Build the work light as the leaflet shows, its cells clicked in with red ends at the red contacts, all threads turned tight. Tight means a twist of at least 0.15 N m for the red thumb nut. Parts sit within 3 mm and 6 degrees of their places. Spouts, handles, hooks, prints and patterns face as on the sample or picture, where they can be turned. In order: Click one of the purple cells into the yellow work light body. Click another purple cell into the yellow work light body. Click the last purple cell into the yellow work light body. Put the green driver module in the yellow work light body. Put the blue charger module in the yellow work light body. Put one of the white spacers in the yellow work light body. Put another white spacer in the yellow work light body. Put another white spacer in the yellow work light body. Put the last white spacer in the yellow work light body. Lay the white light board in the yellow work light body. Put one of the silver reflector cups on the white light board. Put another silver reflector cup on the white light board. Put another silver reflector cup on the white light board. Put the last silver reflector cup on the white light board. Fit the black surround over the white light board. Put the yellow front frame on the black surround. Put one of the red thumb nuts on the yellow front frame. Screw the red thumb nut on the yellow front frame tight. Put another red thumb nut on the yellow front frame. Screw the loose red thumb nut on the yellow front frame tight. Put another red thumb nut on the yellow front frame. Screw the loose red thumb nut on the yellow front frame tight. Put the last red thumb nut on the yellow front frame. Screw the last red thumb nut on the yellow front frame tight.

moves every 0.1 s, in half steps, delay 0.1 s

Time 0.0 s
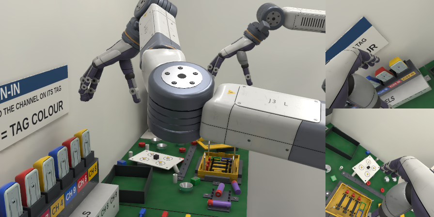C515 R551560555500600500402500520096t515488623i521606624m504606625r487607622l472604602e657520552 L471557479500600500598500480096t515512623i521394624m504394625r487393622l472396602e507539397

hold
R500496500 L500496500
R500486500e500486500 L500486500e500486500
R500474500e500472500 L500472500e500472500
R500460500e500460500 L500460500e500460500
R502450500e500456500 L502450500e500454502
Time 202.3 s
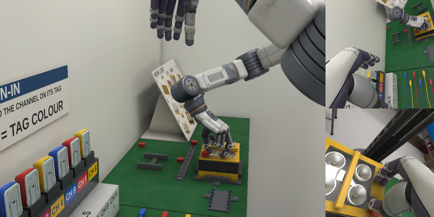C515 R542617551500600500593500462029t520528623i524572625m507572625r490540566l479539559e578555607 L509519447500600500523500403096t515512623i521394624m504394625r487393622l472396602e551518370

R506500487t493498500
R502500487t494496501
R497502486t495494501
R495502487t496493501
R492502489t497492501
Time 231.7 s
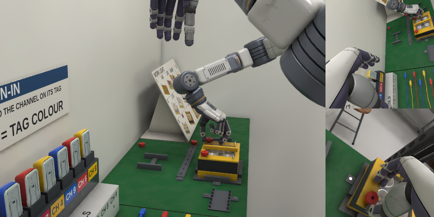C515 R545617583500600500598500480042t516515625i524572625m506571626r490540566l478539559e587544619 L508519447500600500523500403096t515512623i521394624m504394625r487393622l472396602e551518370

R505502505t503511499
R508502509t503512499
R508500513t503512498
R511500516t504513498
R513500516t504514498
R519502513t504515498
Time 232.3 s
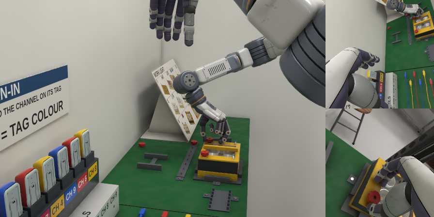C515 R544617584500600500598500480040t515516625i524572625m506571626r490540566l478539559e588544619 L508519447500600500523500403096t515512623i521394624m504394625r487393622l472396602e551518370

R522502508t503516498
R521500504t500516497
R516500499t497513497
R516500497t496510498
R515500495t495506499
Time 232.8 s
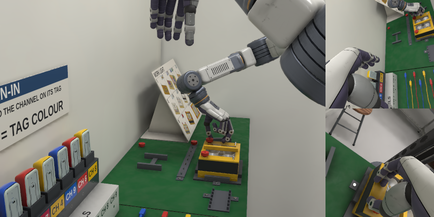C515 R548617586500600500598500479029t520527623i524572625m506571626r490540566l478539559e590544621 L509519447500600500523500403096t515512623i521394624m504394625r487393622l472396602e551518370

R513500494t494502500
R511500492t497493501
R506500491t499490502
R504500489t500490502
R502502487t499491501
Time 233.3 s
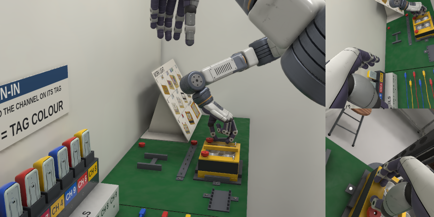C515 R551617585500600500598500479028t516529623i524572625m506571626r490540566l478539559e592544621 L509519447500600500523500403096t515512623i521394624m504394625r487393622l472396602e551518370

R499502486t498492501
R494502487
R490502488t496493501e489498496
R488502490t496492501
R486502492t495491501
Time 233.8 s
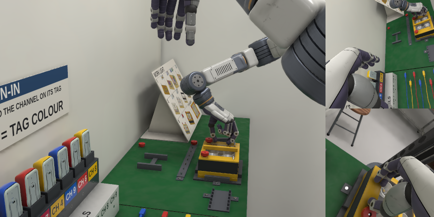C515 R551617582500600500598500479031t518526624i524572625m506571626r490540566l478539559e591544621 L509519447500600500523500403096t515512623i521394624m504394625r487393622l472396602e551518370

R483502495t494489500
R479502496t494487500
R477502498t493485501
R478502500t493482502
R498502500500500500500t494479502
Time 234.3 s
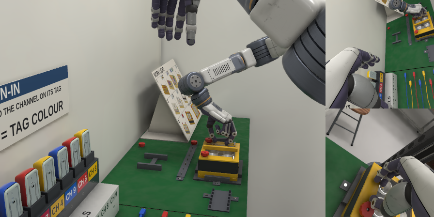C515 R549617581501600500598499479026t516531622i524572625m506571626r490540566l478539559e589544620 L509519447500600500523500403096t515512623i521394624m504394625r487393622l472396602e551518370

Rt495477502
Rt496477501m500501500
Rt497479501
Rt497479501
Rt498479501
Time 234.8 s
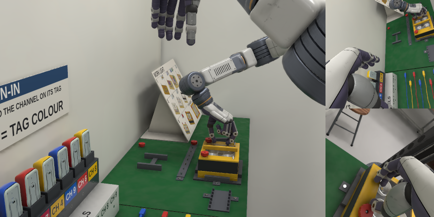C515 R550617581501600500598499479032t513525624i524572625m506572626r490540566l478539559e589544620 L509519447500600500523500403096t515512623i521394624m504394625r487393622l472396602e551518370

hold
R487504498t499480500
R488506490
R483506483t500481500
R465506486
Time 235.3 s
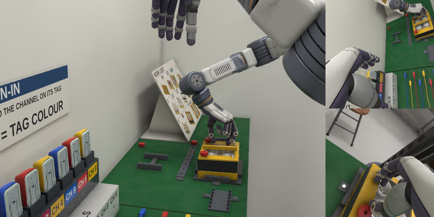C515 R550616580501600500598499479035t514521624i524572625m506572625r490540566l478539559e589544620 L509519447500600500523500403096t515512623i521394624m504394625r487393622l472396602e551518370

R453502501t502492500
R457500518t502499500m500499500
R469500532500500502500t502509500i499498500m500497499r500500498l500500499
R482498536t502513500i499496500m500496499r500500497l501500497
R491498530t501512499r500500497
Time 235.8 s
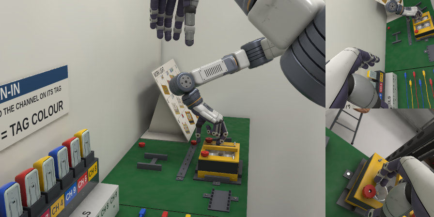C515 R541617581501600500598499479050t514506625i524571625m506571625r490540566l478539559e584545616 L509519447500600500523500403096t515512623i521394624m504394625r487393622l472396602e551518370

Rt500502500i501502500m500502501r500500499l501500500
R501500504t500505500r500500503l500500503
Rt500505500r500500503
Rt500502500i500501500
Rt500502500i500499500m500498500
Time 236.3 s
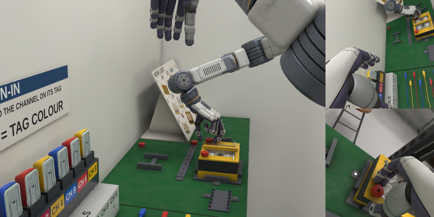C515 R540617585500600500598500479038t515519624i524571625m506571625r490540566l479539559e584544617 L509519447500600500523500403096t515512623i521394624m504394625r487393622l472396602e551518370

R502500500t500505500i500495500m500495500
R504498499m500495500
R504498499t500505500i500495500m500494500
R502498500t499505500i500495500m500494500
Rt499505500i500495500m500494500
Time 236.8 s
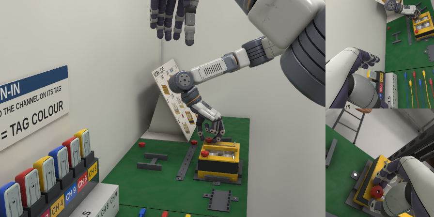C515 R541617585500600500598500479027t516524624i524566625m506566626r490540566l479539560e585544617 L509519447500600500523500403096t515512623i521394624m504394625r487393622l472396602e551518370

Rt500505500i500495500m500494500
Rt500501500i500495500m500499499
R500500500i500495500
Rt500504499i499499500m500496499
R500500500498510500500t501514496i498496498m500491497r500500498l500501498
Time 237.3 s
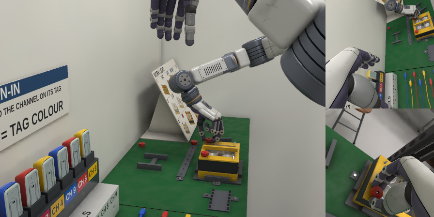C515 R541616585500600500598500479019t515527625i524560626m506562626r490540566l479539560e585544617 L509519447500600500523500403096t515512623i521394624m504394625r487393622l472396602e551518370

R500500500498546500500t502521494i498492497m499489496r500500497l501500497
R500500500500580500500r500500497l501500497
R500500500500598500500i499492497m499489495r500500497l501500497e552494527
R500500500500600500500t505521493i498492497m500487494r500500497
R498500498500600500500t506524491i498491496m500485493r500500497l500500498
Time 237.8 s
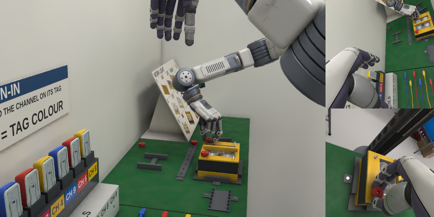C515 R541616585500600500579500438015t512530624i524558625m506562626r490540563l479539556e591544621 L509519447500600500523500403096t515512623i521394624m504394625r487393622l472396602e551518370

R498500498500602502500t508525491m499483493r500500497l500500498
R498500500500602502500m498483492l500501498
R496500501498590502500r500501497l500501498e570472528
R496498503498556502500t511525491i498492497l500501498
R496498501500524502500
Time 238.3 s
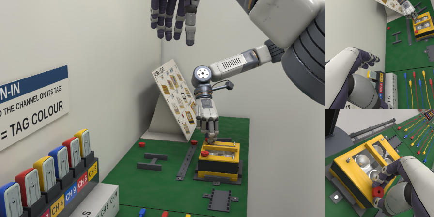C515 R541617585500600500507500400014t508532623i524557624m507563626r490540559l479540553e609541628 L509519447500600500523500403096t515512623i521394624m504394625r487393622l472396602e551518370

Rt515524491m498481491r499501499l500501499
hold
R500500500500500500500
Rt516525491r500502499l500501499
hold
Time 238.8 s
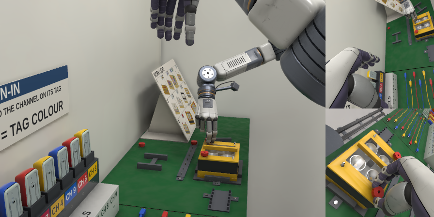C515 R541616585500600499496499400014t509531624i524557624m508563626r490541557l478541551e611539629 L509519447500600500523500403096t515512623i521394624m504394625r487393622l472396602e551518370

hold
Rt517525490
Rt509513497i499496499m498490496
Rt499500500i500499500m500499500
Rt500498500i500502500m500502500
Rt501496500i500505500m501504500
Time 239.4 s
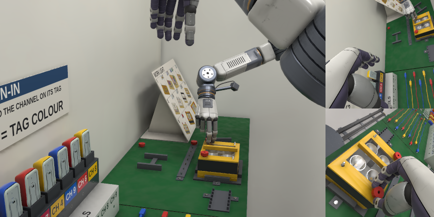C515 R541616585500600500497500400016t507530624i524557625m507564627r490543556l478542551e611539629 L509519447500600500523500403096t515512623i521394624m504394625r487393622l472396602e551518370

Rt504493500i501510500m500507499r500499502l500499502
Rt505495501i500511501m499505499r500497504
Rt504498500i499508501m499502499r500499505l501498505
Rt503501500i499503500r500499503l501497504
Rt502501500m499499500r500500502l501499505
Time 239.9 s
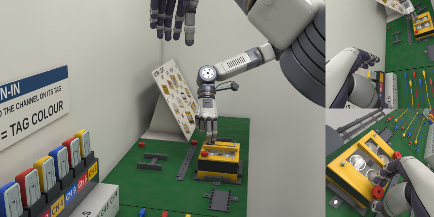C515 R541616585500600500496500400031t513524624i524569625m507570625r490541560l478540554e611539629 L509519447500600500523500403096t515512623i521394624m504394625r487393622l472396602e551518370

Ri500499500r500500502l500500504
Rm500499500r500500502
Rr500500502
Rr500500502
R500496500t501497500i500503500m500503500r500500502
R498476500r500500502
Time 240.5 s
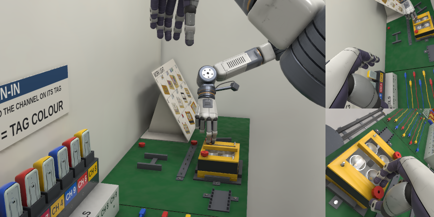C515 R541616585500600500496500400029t514525624i524568625m507569625r490541564l478540559e611539629 L509519447500600500523500403096t515512623i521394624m504394625r487393622l472396602e551518370

R495456507
R489450530500496502500
R484460558500490500500
R477492586500488500500
R474524600500486500500
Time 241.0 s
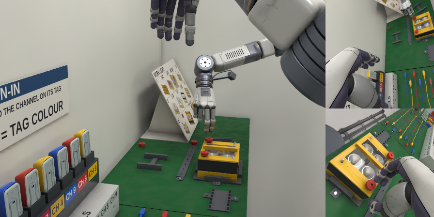C515 R539607593500600500500500400035t515522624i524571625m506572625r490541566l478540559e612536630 L509519447500600500523500403096t515512623i521394624m504394625r487393622l472396602e551518370

R473544609500486500500
R473548609502486500500
R475548604502486500500e434524474
R476546592502488500500
R483542562502492500500
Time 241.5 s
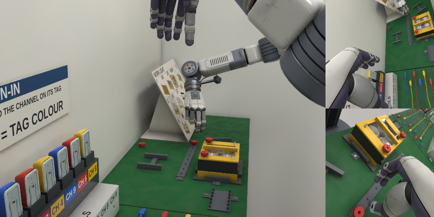C515 R532618619500600499512499401035t515522624i524571625m506572625r490541566l478540559e601542626 L509519447500600500523500403096t515512623i521394624m504394625r487393622l472396602e551518370

R492538532
R498524511
R501510504
hold
hold
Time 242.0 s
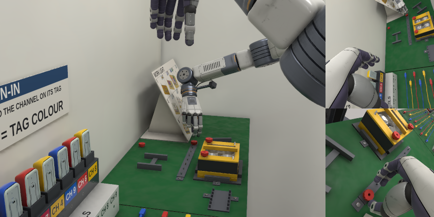C515 R531624625500600500515500401035t515522624i524571625m506572625r490541566l478540559e592546621 L509519447500600500523500403096t515512623i521394624m504394625r487393622l472396602e551518370

hold
R498514500
R498526500
R500534498
R500532498
R500530500
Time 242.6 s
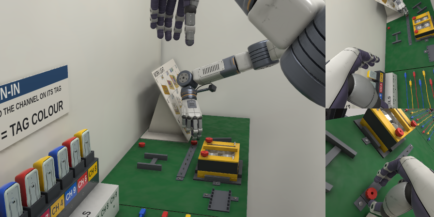C515 R531628625500600500514500401035t515522624i524571625m506572625r490541566l478540559e590548619 L509519447500600500523500403096t515512623i521394624m504394625r487393622l472396602e551518370

R500524500
R500514500
hold
hold
R500500500
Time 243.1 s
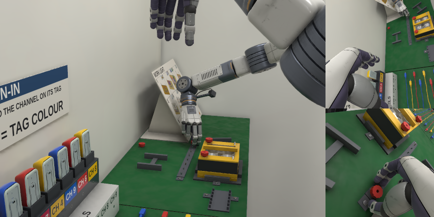C515 R531633625500600500514500401035t515522624i524571625m506572625r490541566l478540559e587550616 L509519447500600500523500403096t515512623i521394624m504394625r487393622l472396602e551518370

hold
Rt500506500i500496500m500495500
hold
Ri500496500m500495500
Rt500504500i500496500m500494500
Rt500504500i500496500m500495500
Rt500504500i500496500m500494500
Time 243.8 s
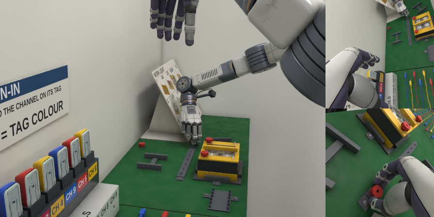C515 R531633625500600500514500401022t515528624i524566625m506565626r490541566l478540559e587550616 L509519447500600500523500403096t515512623i521394624m504394625r487393622l472396602e551518370

Rt500499500i500496500m500499500
Ri500495500
Rt500503499i500499500m500497499
Rt500508498i499498499m500495498r500500499l501500499
Rt500506499i499499499r500500497l501500498
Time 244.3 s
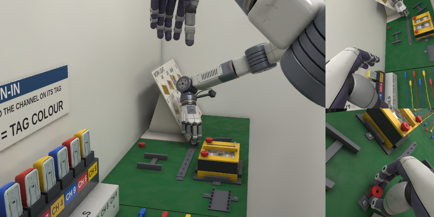C515 R531633625500600500514500401019t515529624i524562626m507563626r490541566l478540559e587550616 L509519447500600500523500403096t515512623i521394624m504394625r487393622l472396602e551518370

Rt500506499i499498499l501500497
Ri500497499r500500497
Rr500500497l500500498
Rl500500498
hold
Rr500501498l500501498
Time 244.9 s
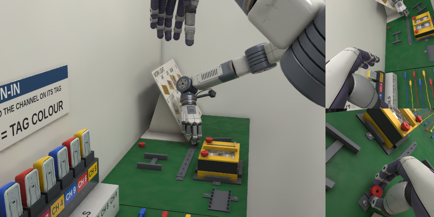C515 R531633625500600500514500401017t515530624i524562625m507562626r490540561l479540555e587550616 L509519447500600500523500403096t515512623i521394624m504394625r487393622l472396602e551518370

R500496500
R500478500
R504454497500498500500
R518438476500482500500
R536434451500462500500e548458540
R552444427500442498500
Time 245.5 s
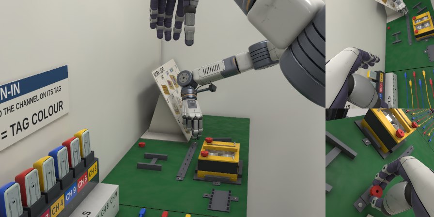C515 R532625624500600500518500402018t515530624i524562625m507562626r490541559l479541553e592547621 L509519447500600500523500403096t515512623i521394624m504394625r487393622l472396602e551518370

R560460418498430498500t500507498r500501499
R563468411498420498500t500508498i499497499m499495498l500500499
R565472411498418498500t500509498r499501498l500501499
R565470411500418498500l500501498
R565472411500422498500r500501498
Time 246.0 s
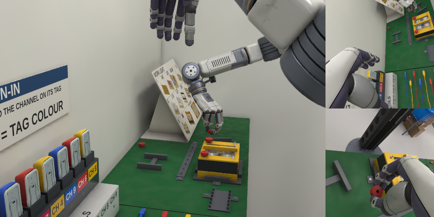C515 R546615604500600500571500429017t515530624i524562625m506562625r490542558l478541553e601540626 L509519447500600500523500403096t515512623i521394624m504394625r487393622l472396602e551518370

R561472413500428498500e494494501
R558474416498440498500e492496499
R545478435498462498500
R532484455500482498500
R518494476
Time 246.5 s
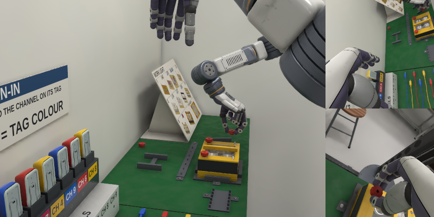C515 R561608583500600500597500477017t515530624i524562625m506562625r490543556l478542551e601539627 L509519447500600500523500403096t515512623i521394624m504394625r487393622l472396602e551518370

Rt500505499i500498500m500496499
Rr500499501l500500501
hold
Rr500499502l501499501
R500506500
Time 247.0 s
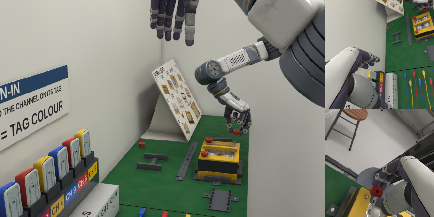C515 R563607580501600501598500479017t515530625i524562625m506562626r490542557l478542552e600539626 L509519447500600500523500403096t515512623i521394624m504394625r487393622l472396602e551518370

R498516500
R498524498
R496526499
R498524498
R498520500
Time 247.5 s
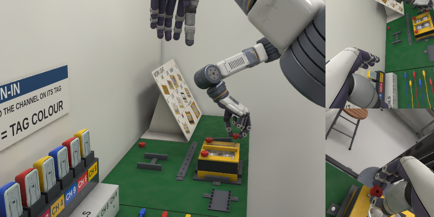C515 R563611580501600500598499479017t515530625i524562625m506562626r490542558l479541552e600541626 L509519447500600500523500403096t515512623i521394624m504394625r487393622l472396602e551518370

R500518500
R500516500
R500514500
hold
Rt499507498l500500501
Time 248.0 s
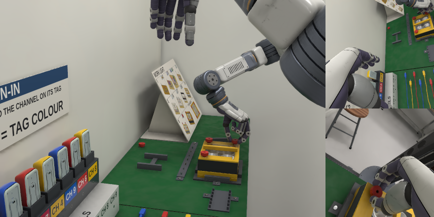C515 R562616580501600500598499479017t515530625i524562625m506562626r490542558l479541552e599543625 L509519447500600500523500403096t515512623i521394624m504394625r487393622l472396602e551518370

Ri499497499
Rt499508498r499500499l500501500
Rt500506498l500500499
Rt500502500i500499500m500499500r500500499
Rt500499500i500501500m500501500r501500501l500499500
Rt500497500i500504500m500503500
Rt500495500i500506500m500505500
Rt500491500i500509500m500511500r500499503l500500503
Rt500495500i500506500m500508500r499499505
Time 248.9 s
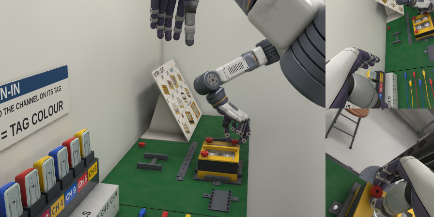C515 R562616580501600500598499479023t515527624i524566625m506564626r491542559l478540553e599543625 L509519447500600500523500403096t515512623i521394624m504394625r487393622l472396602e551518370

hold
Rr500499504l500500502
Rr500500502
Rr500500502l500500502
Rm500499500
hold
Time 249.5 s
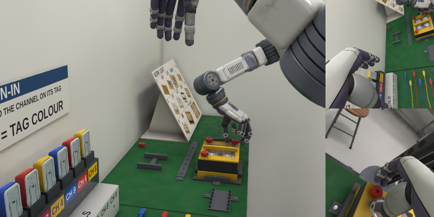C515 R562616580501600500598499479035t515522624i524572625m506572626r490540566l478540558e599543625 L509519447500600500523500403096t515512623i521394624m504394625r487393622l472396602e551518370

Rl501500501
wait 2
R502500500l500499501
R508500499
R512502498
R514502497
R512502500
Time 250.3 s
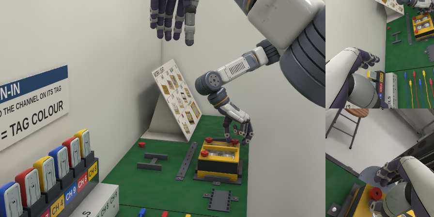C515 R564616580500600501598500479035t515522624i524572625m506571626r490540566l478539559e600543625 L509519447500600500523500403096t515512623i521394624m504394625r487393622l472396602e551518370

R513502502
R513502504
R515502503t501503500
R515502505
R515502505t502507499
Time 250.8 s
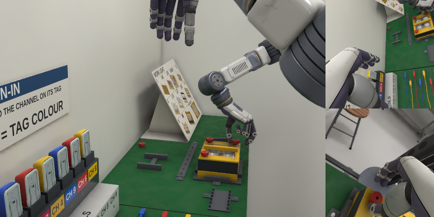C515 R567616580500600501598500479040t513516625i524572625m506571626r490540566l478539559e602542626 L508519447500600500523500403096t515512623i521394624m504394625r487393622l472396602e551518370

R515502505t502509499
R515502505t502511499
R516500501t501513499
R518500497t500514498
R517500493t498514498
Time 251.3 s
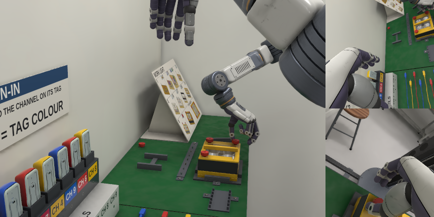C515 R569616582500600501598500479039t519517625i524572625m506571626r490540566l478539559e605541627 L508519447500600500523500403096t515512623i521394624m504394625r487393622l472396602e551518370

R515500491t496512498
R510500488t495507499
R506500487t495502499
R504502487t495498500
R502500489t497495501
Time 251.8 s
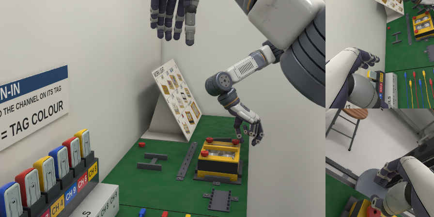C515 R572616580501600501598500479025t515532623i524572625m506571626r490540566l478539559e606541627 L509519447500600500523500403096t515512623i521394624m504394625r487393622l472396602e551518370

R500500488t498493501
R496500489t498492501
R492502489t498491501
R490502490t498491501
R486502492t499491501
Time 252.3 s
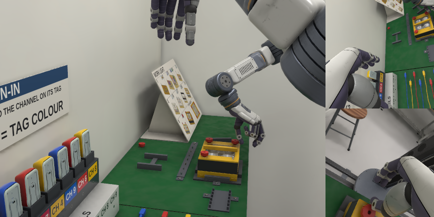C515 R572616577501600501598499479029t514527623i524572625m506571626r490540566l478539559e605542627 L509519447500600500523500403096t515512623i521394624m504394625r487393622l472396602e551518370

R485500497t499490501
R484500499t500490501
R482502501t501489502
R485502505t503490502
R487502508
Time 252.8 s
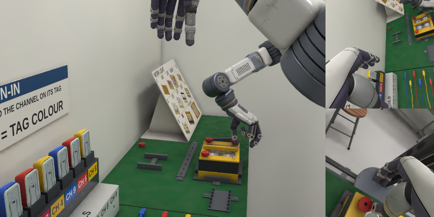C515 R569616576500600500598500479036t512520624i524572625m506571626r490540566l478539559e602544625 L509519447500600500523500403096t515512623i521394624m504394625r487393622l472396602e551518370

R488500510t504495500
R490500512t506497500
R492502514t506499500
R497502515t506501500
R499500516t507503500
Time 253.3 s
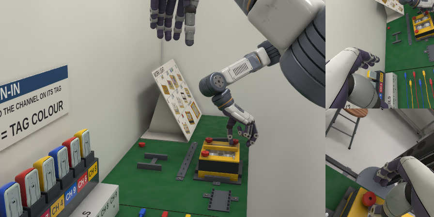C515 R567616577500600500598500479042t512515625i524572625m506571626r490540566l478539559e601544625 L509519447500600500523500403096t515512623i521394624m504394625r487393622l472396602e551518370

R501500518t507505500
R507500515t507507500
R511500514t507509500
R512500510t504510499
R514500508t502511499
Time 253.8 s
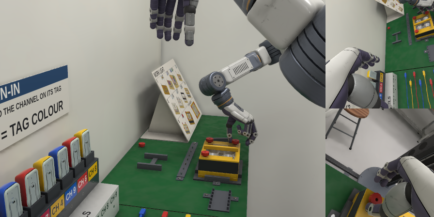C515 R567616581500600500598500479041t519515625i524572625m506571626r490540566l478539559e603543626 L508519447500600500523500403096t515512623i521394624m504394625r487393622l472396602e551518370

R515500503t500511499
R516500499t498511499
R518500497t496511498
R517500495t494510498
R513500492t494507498
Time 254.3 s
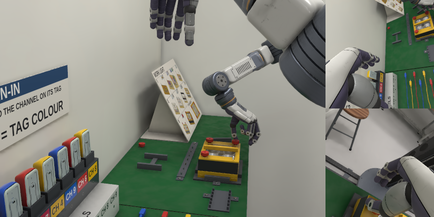C515 R570617582500600501598500479032t521524624i524572625m506571626r490540566l478539559e605542627 L509519447500600500523500403096t515512623i521394624m504394625r487393622l472396602e551518370

R510500488t494503499
R508500488t494500500
R504500489t494497501
R500500488t494495501
R497500486t495494501
